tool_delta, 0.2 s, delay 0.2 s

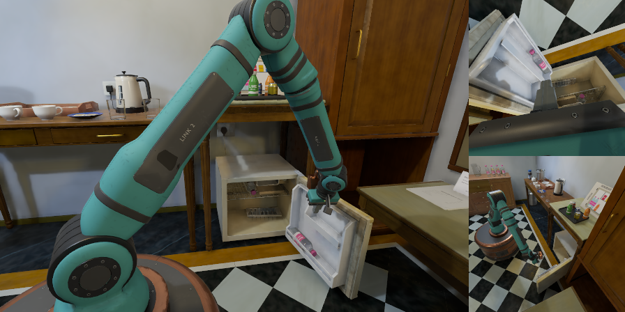R 343 512 846, -3 88 47, -100 0 -6, 0. Base. Camera 967, 0 31 95, 100 0 0

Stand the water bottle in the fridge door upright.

R507523509502499504501 B500500500
